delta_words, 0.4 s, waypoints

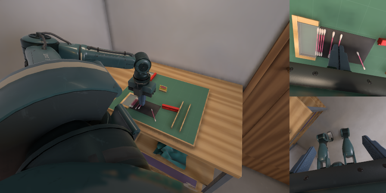R 314 239 -2, 0 100 0, 53 0 -85, 110. L -12 459 451, 0 100 0, 89 0 -47, 1. Base. Head 58 43. Camera 500, 0 68 73, 100 0 0

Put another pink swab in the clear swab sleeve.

L left 1 down 6 close 1 B500500500
